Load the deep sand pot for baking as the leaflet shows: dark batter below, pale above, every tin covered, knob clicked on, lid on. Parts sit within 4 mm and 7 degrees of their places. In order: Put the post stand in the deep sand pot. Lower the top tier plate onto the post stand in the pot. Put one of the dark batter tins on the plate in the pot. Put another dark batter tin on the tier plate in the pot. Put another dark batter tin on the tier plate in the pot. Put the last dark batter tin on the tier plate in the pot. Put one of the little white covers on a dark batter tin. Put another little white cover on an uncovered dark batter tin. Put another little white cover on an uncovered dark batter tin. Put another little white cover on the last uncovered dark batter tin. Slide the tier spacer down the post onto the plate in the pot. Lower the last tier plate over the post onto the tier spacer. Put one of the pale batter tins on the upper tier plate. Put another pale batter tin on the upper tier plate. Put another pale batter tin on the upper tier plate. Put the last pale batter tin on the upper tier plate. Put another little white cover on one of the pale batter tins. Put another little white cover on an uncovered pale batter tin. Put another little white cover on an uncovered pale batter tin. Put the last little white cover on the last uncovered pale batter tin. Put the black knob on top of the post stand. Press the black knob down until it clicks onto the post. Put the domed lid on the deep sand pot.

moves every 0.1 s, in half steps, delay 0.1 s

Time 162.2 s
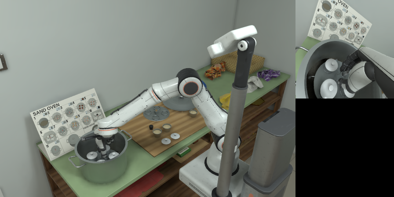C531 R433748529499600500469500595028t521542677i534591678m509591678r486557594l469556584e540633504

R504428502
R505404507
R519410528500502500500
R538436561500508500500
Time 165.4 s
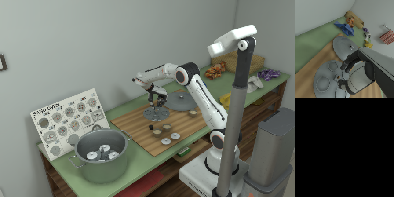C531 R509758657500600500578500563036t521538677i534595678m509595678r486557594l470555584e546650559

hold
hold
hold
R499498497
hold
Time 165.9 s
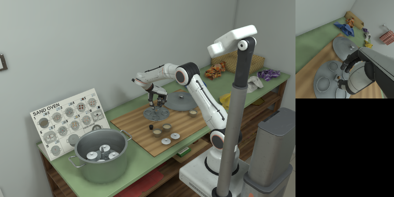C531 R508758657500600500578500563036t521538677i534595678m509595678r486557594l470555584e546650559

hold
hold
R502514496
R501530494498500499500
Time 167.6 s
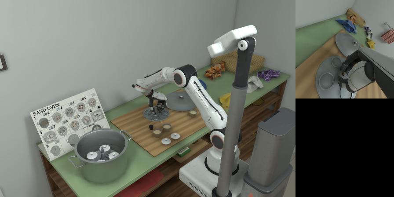C531 R508769656500600500578500563024t521544677i533590678m509589678r486557594l470555584e543654561

Rt501506498i500495499m499497498r500500498l500500499
Rt501513496i499492498m499494497r500500496l500500497
Rt502518494i499490497m499491496r500500496l501500496
Rr500500496l501501496
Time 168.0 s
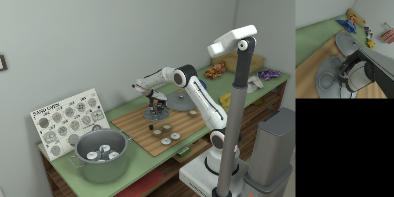C531 R508769656500600500578500563021t521546676i534588678m509588678r486557591l470555581e543654561

Rr500500496l501501496
Rr500500496l501501497
Rr500501496l500501497
Rr500501496l500501497
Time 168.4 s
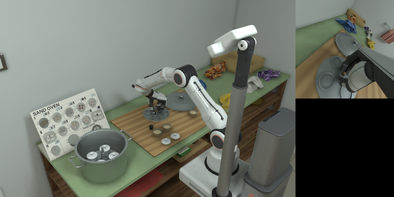C531 R508769656500600500578500563020t522546676i534588678m508588677r486557586l470557577e543654561

hold
R500482500i498490497r499501496l500501497
R500456500
R498426495
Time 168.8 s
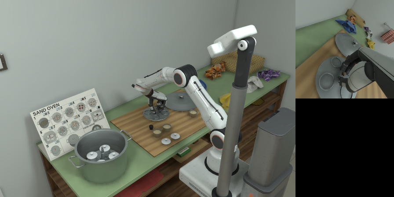C531 R508765656500600500578500563020t521546676i534588678m508588677r486558581l469558573e544653560

R496402486t501516496r500502499l500501499
R484400467500496500500
R469412443500488500500
R460436422500480500500m500492497r499502499
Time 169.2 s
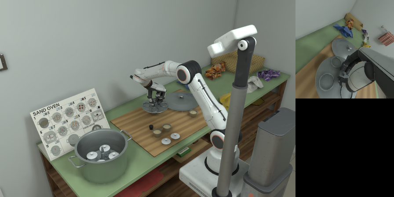C531 R503744647500600500574500568020t521546676i534588678m508588677r486560580l469559572e547643551

R452450411500472500500
R449460408498470499500
R449464409498468499500
R449466409498464499500
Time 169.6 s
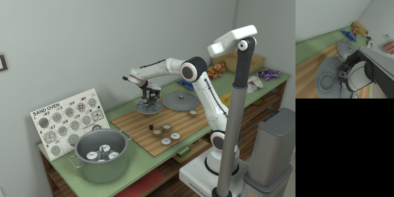C531 R491736628500600501556499583020t521546676i534588678m509588677r485561580l469559572e551634538

R449464408497464501500
R452466411497464501500
R455468415499464502500
R453472414499464502500
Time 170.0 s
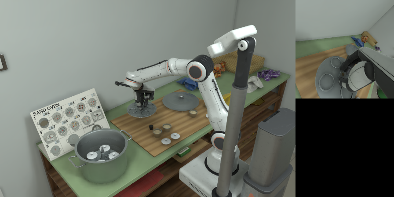C531 R482730611500600501534499594020t521546676i534588678m509588677r485561580l469559572e557627526

R453472414497464501500
R455476415497462501500
R454478417497462501500
R455480415497464501500
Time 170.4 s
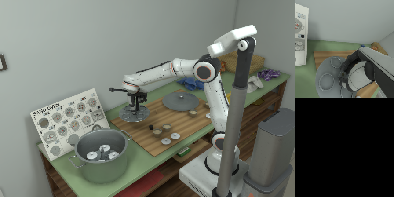C531 R471726593501600501507499600020t521546676i534588678m509588677r485561580l469559572e562624518

R453482414499464502500
R452486411499462502500
R451488413496464503500
R451492413496464503500
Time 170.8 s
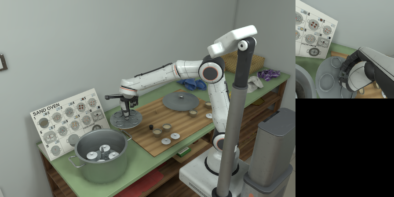C531 R460723573500600501480499598020t521546676i534588678m509588677r485561580l469559572e565623513

R449494412497464501500
R448494407497462501500
R446496406499464502500
R447496404498466504500
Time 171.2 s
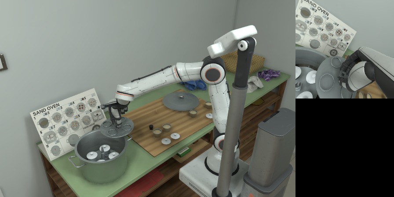C531 R448723554501600501454499589020t521546676i534587678m509588677r485561580l469559572e564623510

R445496403496468503500
R448502407497472501500
R449514412497476501500
R461528432496484503500
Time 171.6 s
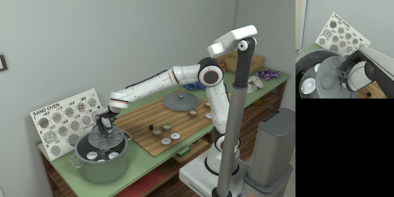C531 R436724533501600501436500577020t521546676i534587678m509588677r485561580l469559572e559624507

R480540465496492503500
R498536492
R502518501499500502500
hold
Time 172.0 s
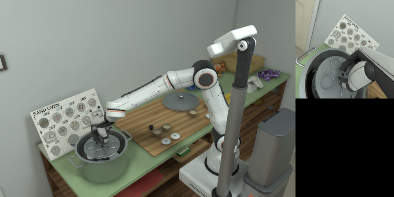C531 R434732528500600500434500575020t521546676i534587678m509588677r485561580l469559572e555625507

hold
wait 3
R503496504
hold
R504496502
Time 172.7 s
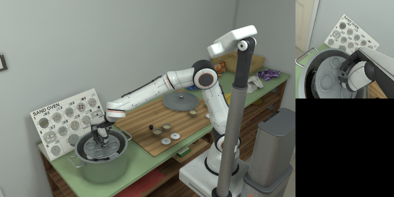C531 R434731529500600500434500575020t521546676i534587678m509588677r485561580l469559572e555625507

Rt503516495i498490497
hold
hold
R501500503497504501500
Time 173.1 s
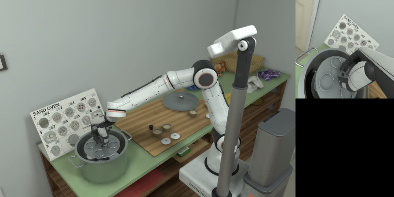C531 R434731529500600500434500575020t521546676i533587678m509588677r485561580l469559572e555625507

R500504504497508501500
R501506507497508501500
R500506504497506501500
R501506503
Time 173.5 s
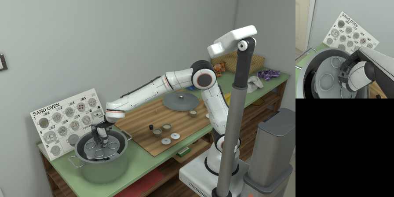C531 R433734530499600498438501579020t521546676i533587678m509588677r485561580l469559572e553626507

R502508501500500500500
R504508500
R503508499
R502508501
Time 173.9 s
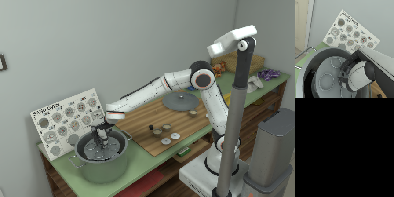C531 R433736530500600498438501578020t521546676i533587678m509588677r485561580l469559572e552627507

R502508501
R503508499
R503506499
R503508499
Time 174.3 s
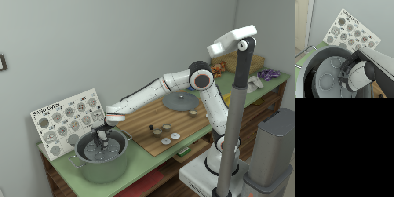C531 R433738530500600498438501578020t521546676i533587678m509588677r485561580l469559572e551627507

R502506501
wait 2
R504496500
hold
R503500499
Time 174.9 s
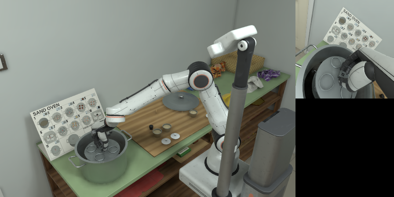C531 R433740530500600498438501578020t521546676i533587678m509588677r485561580l469559572e551627507

R503508499
R503512499
R503510499
R503506499
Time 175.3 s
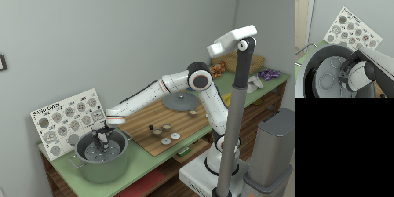C531 R433742530500600498438501578020t521546676i533587678m509588677r485561580l469559572e550628507

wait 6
R503496499
hold
hold
R503498499t501510497i499494498m500496498
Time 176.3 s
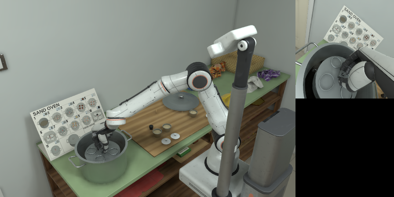C531 R433743530499600498438501578022t521545676i533588678m509589678r485561580l469559572e549628507

Rt500502500i500499500m500499500
Rt500499500i500501500m500501500
Rt500499500i500501500m500501500
R503498499t500498500i500502500m500502500
Rt500498500i500502500m500503500
Rt500497500i500503500m500504500
hold
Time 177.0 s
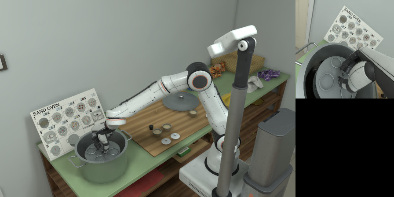C531 R433743530500600498438501578028t520542676i534591678m509592677r485561580l469559572e549628507

Rm500503500
hold
Rr501500500l499500500
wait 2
R502482501m499500500
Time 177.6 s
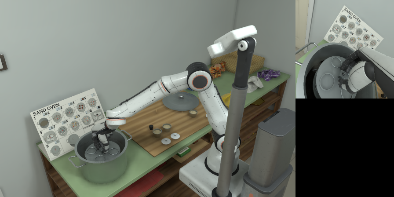C531 R433743530500600498438501578031t520541676i534593678m509594677r486561580l467559572e549628507

R502466501r499500500l501500500
R502448501t501499500m500499500r499499502l502498503
R504442500r500498506l501499504
R503444499r500498505l501499506
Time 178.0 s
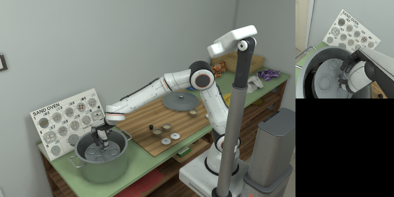C531 R433734530499600498438501578032t521540676i534593678m508594677r486560582l469558575e553626507

R502452501t500499500i500501500r500498508l501499503
R502474501r500499507l502497505
Rr500499507l501498505
R502498501r500500503l501499505
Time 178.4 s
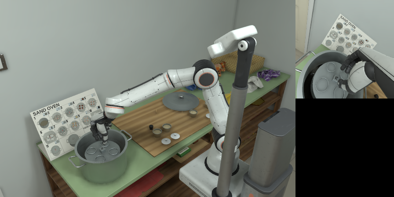C531 R433727530500600498438501578033t521539676i534594678m508593677r486557592l470555581e555625507

Rr500500502
hold
Rl500500501
R503498499t500498501i500503501
Rt500487502i499516503m499490494
Rt500469503i496530503m499474469
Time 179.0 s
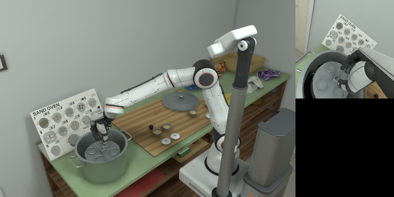C531 R433727530500600498438501578043t521531678i533605681m508586673r486557594l470555585e556625507

Rt500457500i491544499m500471446
Rt501465498i493534496m499482446
Rt501476495i495522495
Ri495508497m501498487
